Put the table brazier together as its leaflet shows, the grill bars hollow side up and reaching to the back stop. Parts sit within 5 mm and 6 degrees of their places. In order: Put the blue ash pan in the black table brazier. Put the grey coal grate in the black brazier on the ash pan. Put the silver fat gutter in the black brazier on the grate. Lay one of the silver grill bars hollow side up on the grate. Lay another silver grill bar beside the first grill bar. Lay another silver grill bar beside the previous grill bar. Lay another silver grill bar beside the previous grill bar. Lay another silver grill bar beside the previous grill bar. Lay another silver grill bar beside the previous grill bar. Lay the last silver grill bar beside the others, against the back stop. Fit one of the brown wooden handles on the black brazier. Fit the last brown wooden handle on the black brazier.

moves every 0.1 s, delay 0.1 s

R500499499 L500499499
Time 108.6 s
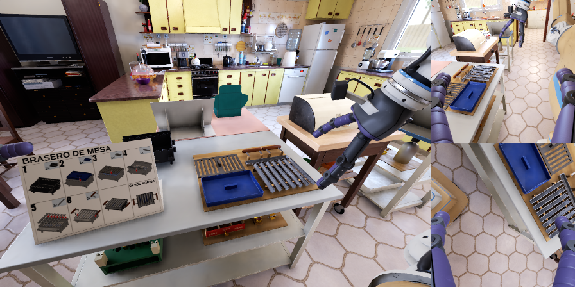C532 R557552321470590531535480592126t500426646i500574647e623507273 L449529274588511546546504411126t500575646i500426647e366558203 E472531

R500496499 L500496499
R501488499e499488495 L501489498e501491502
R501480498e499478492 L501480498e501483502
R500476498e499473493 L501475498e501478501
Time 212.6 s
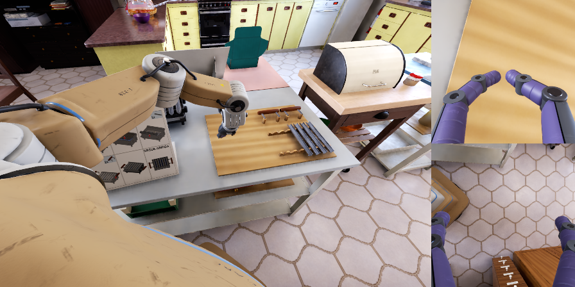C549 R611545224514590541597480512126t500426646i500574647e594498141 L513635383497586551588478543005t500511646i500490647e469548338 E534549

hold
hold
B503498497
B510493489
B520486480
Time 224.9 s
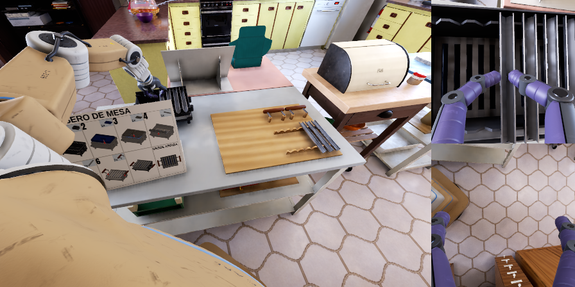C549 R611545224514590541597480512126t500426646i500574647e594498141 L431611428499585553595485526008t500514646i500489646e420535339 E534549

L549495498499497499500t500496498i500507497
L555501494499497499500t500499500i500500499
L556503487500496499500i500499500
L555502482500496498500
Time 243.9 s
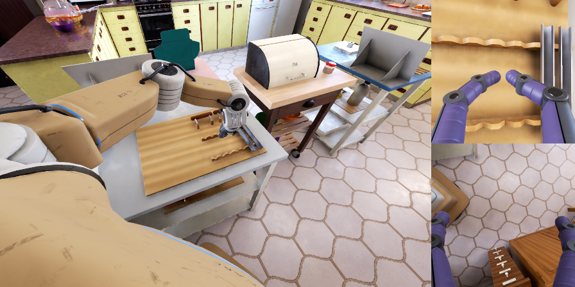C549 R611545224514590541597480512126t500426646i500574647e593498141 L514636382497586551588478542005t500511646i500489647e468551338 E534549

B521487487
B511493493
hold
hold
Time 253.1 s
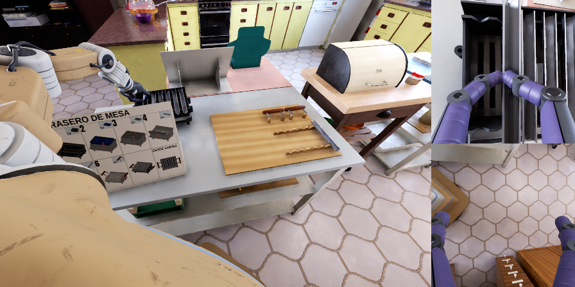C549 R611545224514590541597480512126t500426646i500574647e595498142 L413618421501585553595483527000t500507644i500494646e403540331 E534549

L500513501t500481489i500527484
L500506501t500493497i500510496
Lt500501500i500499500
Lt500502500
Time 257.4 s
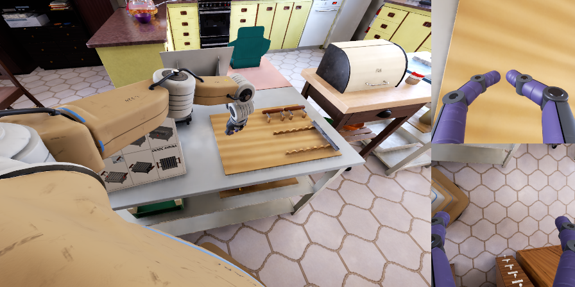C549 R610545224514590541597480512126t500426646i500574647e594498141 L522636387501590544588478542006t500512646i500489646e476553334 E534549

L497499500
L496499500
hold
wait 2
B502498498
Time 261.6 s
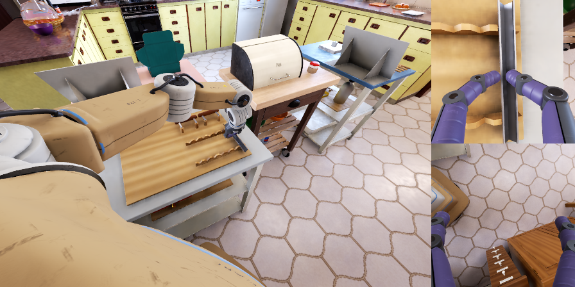C549 R610545224514590541597480512126t500426646i500574647e594498141 L521641387501590544588478542006t500512646i500489646e475557334 E534549

L498505499
hold
hold
Li500505500
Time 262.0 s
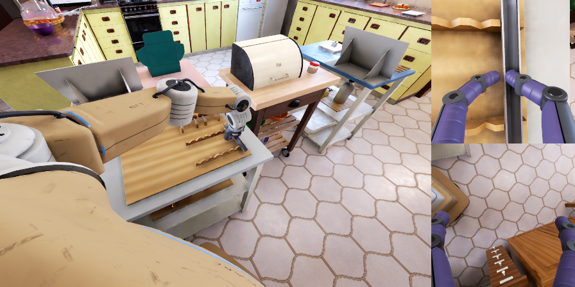C549 R610545224514590541597480512126t500426646i500574647e594498142 L521644387501590544588478542004t500510645i500489646e476558333 E534549

hold
Li500505500
Lt500497499i500506497
Lt500486494i500521488
Lt500477487i500533477
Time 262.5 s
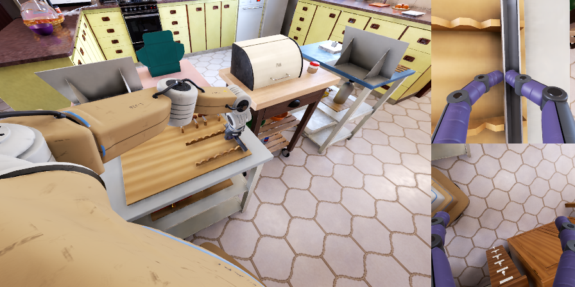C549 R610545224514590541597480512126t500426646i500574647e594498142 L521644387502590544588478542000t500509645i500494646e476558333 E534549

Lt500475485i500535474
Li500535475
hold
hold
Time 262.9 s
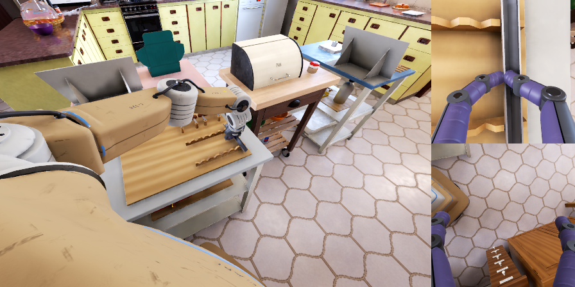C549 R610545224514590541597480512126t500426646i500574647e594498141 L521644387501590544588478542000t500508645i500495645e476558333 E534549

L499492499i500534476
L498483500
L493472502
L485466503500499500500t500480489i500528483
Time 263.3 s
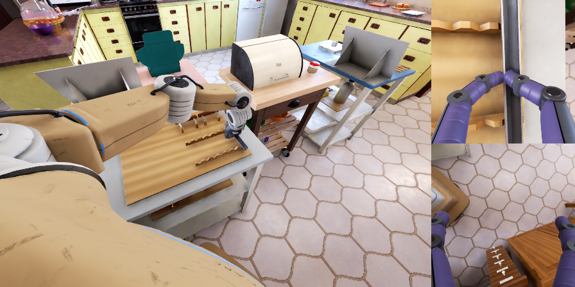C549 R610545224514590541597480512126t500426646i500574647e594498141 L521640387501590544588478542000t500508645i500495645e475557334 E534549

L471468507
L459473512500499500500t500478487i500531480
L450479514500499500500t500475485i500535476
L448482514501499500500
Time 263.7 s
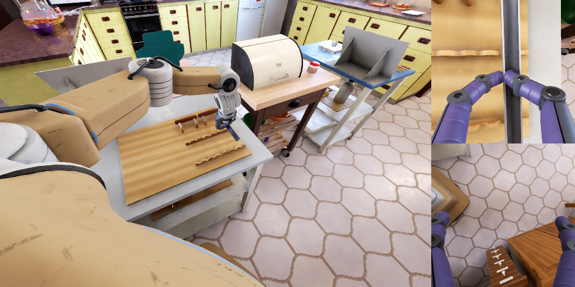C549 R610545224514590541597480512126t500426646i500574647e594498141 L506628391501589545587477543000t500507645i500495645e458549341 E534549

L447483515
L447485515500499501500
L447486515500499501500
L447486514
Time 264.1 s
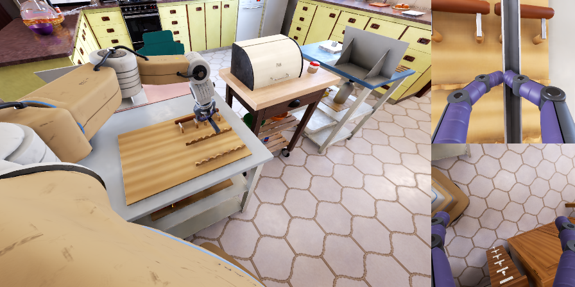C549 R610545224514590541597480512126t500426646i500574647e594498141 L487623397500589546587478544000t500507644i500495645e443546343 E534549

L447487514501499500500
L446488515
L446489515
L447489515500499501500
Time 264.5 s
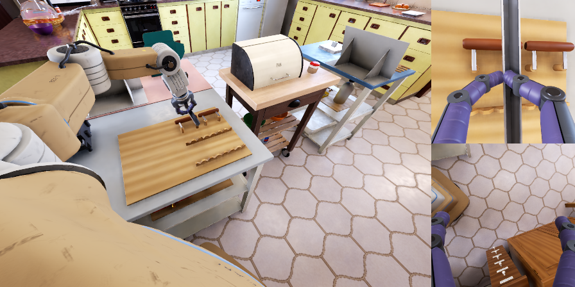C549 R610545224514590541597480512126t500426646i500574647e594498141 L466618403500589546587477544000t500507644i500495645e425543341 E534549

L446490515501498501500
L447491514
L446491514501499500500
L448492514501499500500
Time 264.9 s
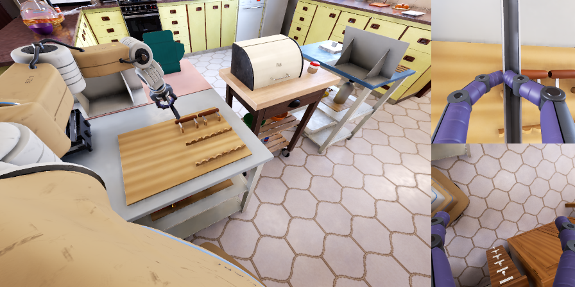C549 R610545224514590541597480512126t500426646i500574647e594498141 L443615410498588547586478546000t500507644i500495645e413541337 E534549

L452493513
L458494511501499501500
L469495508
L479496505
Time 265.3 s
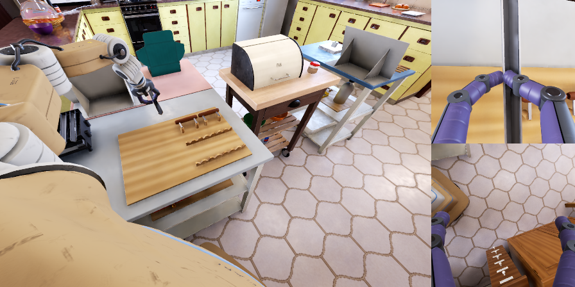C549 R611545224514590541597480512126t500426646i500574647e595498141 L424613415497588547586478547000t500507644i500495645e407540333 E534549

L490497502
hold
L500498498
hold
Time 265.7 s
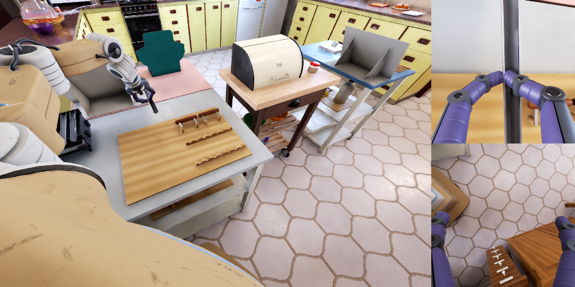C549 R611545224514590541597480512126t500426646i500574647e595498141 L421613417497588547586478547000t500507644i500495645e406540333 E534549

hold
B497502500
B492505500
B485509500
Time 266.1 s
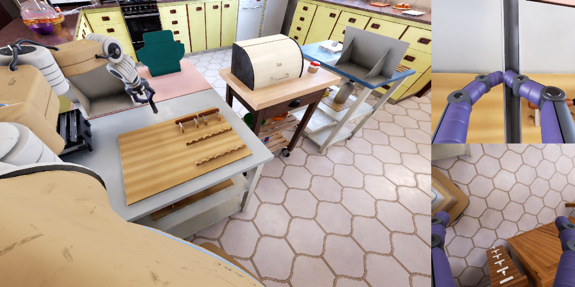C549 R610545224514590541597480512126t500426646i500574647e594498141 L420613416497588547586478547000t500507644i500495645e405540333 E534549

L498497498 B479512500
B472516500
B467520500
B462523500
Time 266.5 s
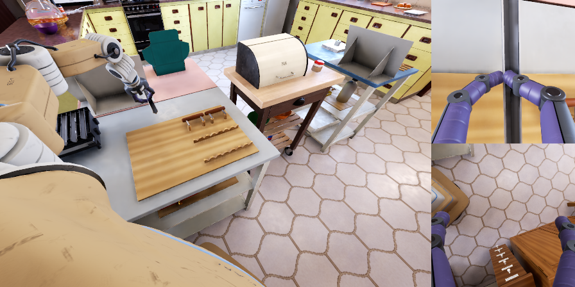C549 R610545224514590541597480512126t500426646i500574647e595498142 L420613416497588548586478547000t500507644i500495645e406540333 E534549

B457525500
B451528500
B447531500
B445532500
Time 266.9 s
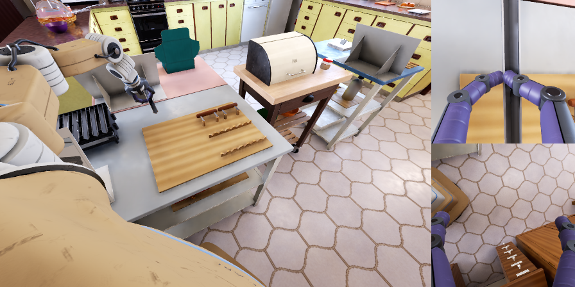C549 R610545224514590541597480512126t500426646i500574647e594498141 L420613416497588548586478547000t500507644i500495645e405540332 E534549

B443534500
B442535500
B439536500
Lt500475484i500534477 B438536500
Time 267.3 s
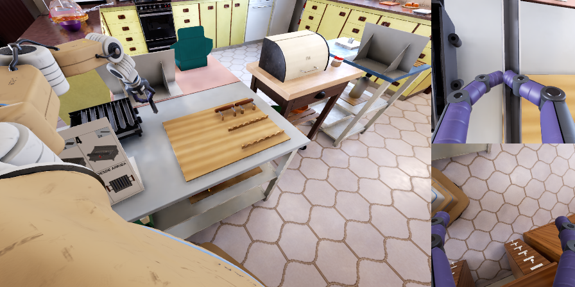C549 R610545224514590541597480512126t500426646i500574647e597498143 L420613416497588547586478547000t500507644i500495645e409540334 E534549

B438536500
B439536500
B441535500
B443534500
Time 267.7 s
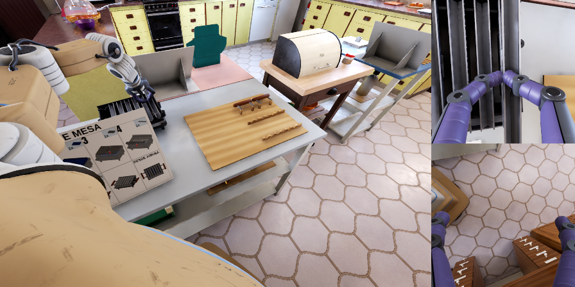C549 R611545224514590541597479512126t500426646i500574647e598498143 L421613417497588548586478547000t500507644i500495645e409540334 E534549

B445532500
B448531500
B453528500
B458525500
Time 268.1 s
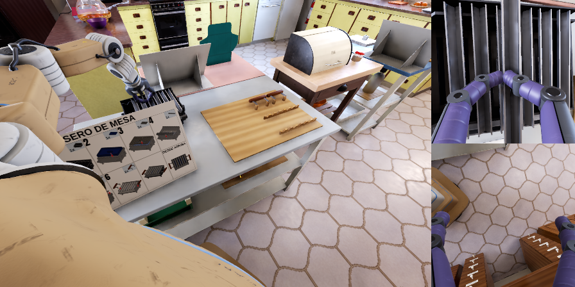C549 R611545224514590541597479512126t500426646i500574647e598498143 L421613417497588548586478547000t500507644i500495645e409540334 E534549

B462522500
B468519500
B474516500
B480512500
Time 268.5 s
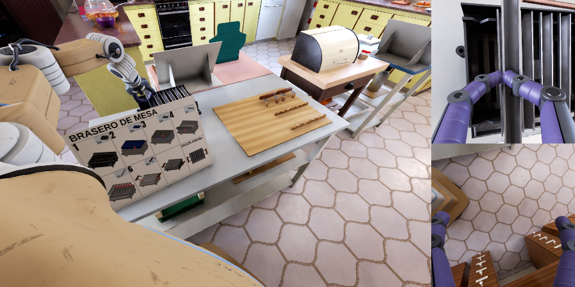C549 R611545224514590541597479512126t500426646i500574647e595498142 L421613417497588548586478547000t500507644i500495645e407540333 E534549

B487508500
B493504499
hold
hold
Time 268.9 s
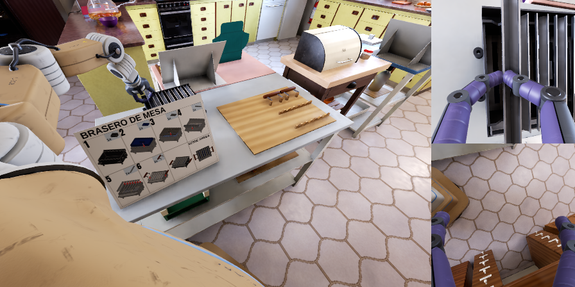C549 R611545224514590541597479512126t500426646i500574647e595498142 L421613417497588548586478547000t500507644i500495645e406540333 E534549

hold
hold
hold
hold
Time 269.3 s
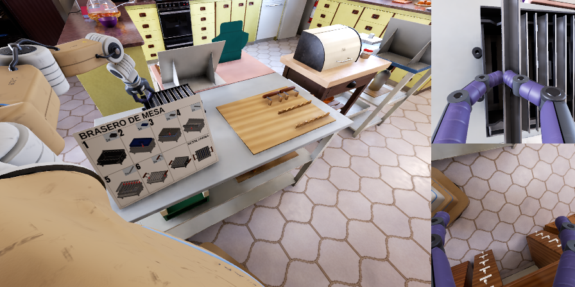C549 R610545224514590541597480512126t500426646i500574647e594498141 L420613416497588548586478547000t500507644i500495645e406540333 E534549

hold
L501498498
L500503495499499502500
L500509492499498503500
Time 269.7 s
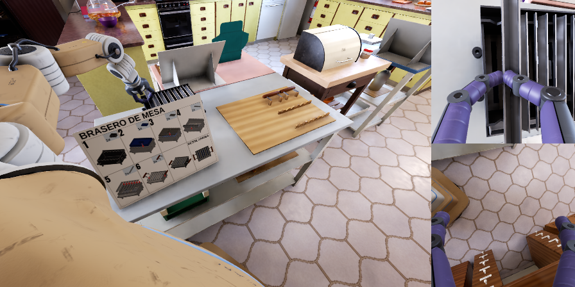C549 R611545224514590541597480512126t500426646i500574647e594498141 L420614416496588547586479547000t500507644i500495645e406541333 E534549

L500515493499499503500
L498518497
L497516500
L498512501500500500500t500481488i500527484
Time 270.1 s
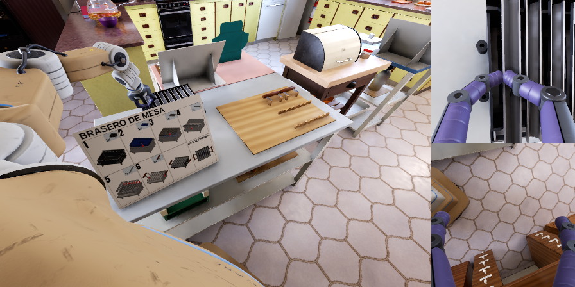C549 R611545224514590541597480512126t500426646i500574647e594498141 L420621415493589546586482548000t500507644i500495645e407543333 E534549

L499506500t500493497i500510496
Lt500501500i500499500
Lt500501500i500498500
L500501499
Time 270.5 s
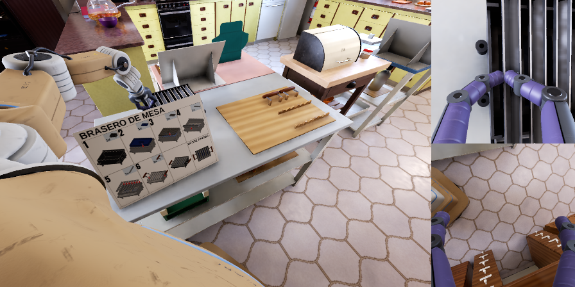C549 R611545224514590541597480512126t500426646i500574647e594498142 L419623416493588546586482548000t500509645i500494645e408544334 E534549

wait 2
L499500498t500502500i500497501
L499498498
L499492498t500502500i500496501
L499484498500499500500
L498473497500498500500t500499500i500497501
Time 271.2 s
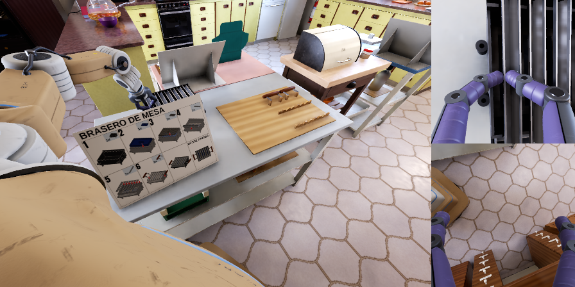C549 R611545224514590541597480512126t500426646i500574647e594498141 L419621415493589546586482548003t500511644i500491646e407543333 E534549

L497467495499497500500t500505501i500492501
L492472490498492499500t500514501i500485500
L487480486496486498500t500514501i500486500
L483490483495482498500
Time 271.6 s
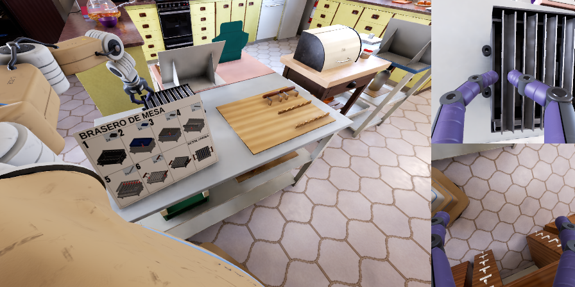C549 R611545224514590541597479512126t500426646i500574647e594498142 L418611414491589545582482553016t500517645i500484646e406539333 E534549

L482495482496482498500t500504500
L482498481496482498500
L482499481496481499500
L482499481496480499500
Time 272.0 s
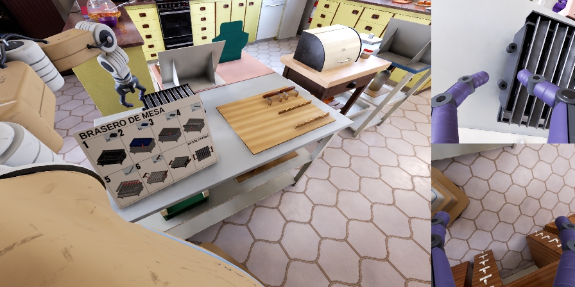C549 R611545224514590541597480512126t500426646i500574647e595498142 L409609406483592535563483576035t500526646i500475646e404538332 E534549

L483499481497481499500
L482499481497481500500
Re500499501 L482500481497481501500e501496501
Re500499501 L483500481498481501500e501492501
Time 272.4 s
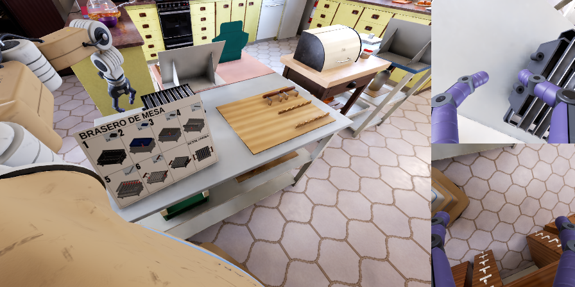C549 R611545224514590541597480512126t500426646i500574647e595498142 L402609399477594526543486589035t500526646i500474646e403538331 E534549

Re500499501 L482500481498481501500e501490500
L482501481498481501500e502491500
L482501481498481502500e503491500
L483501481499482503500e502491500
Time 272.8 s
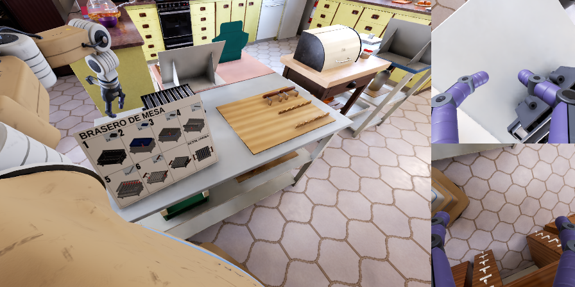C549 R611545224514590541597480512126t500426646i500574647e594498142 L395610392470594516517489598035t500526646i500474646e403535331 E534549

L482501481499481503500e503493501
L482502481500481503500e503495502
L482503481500481504500e503498502
L483503481500482504500e503499502
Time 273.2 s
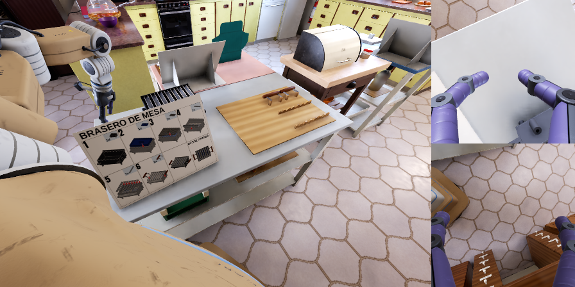C549 R611545224514590541597480512126t500426646i500574647e594498142 L387611384463593506491490599035t500526646i500474646e403532331 E534549

L483503482500482504500e503501502
L485502483500484504500e503501502
L486502485500486504500e503502502
L489502489501489504500e503501502
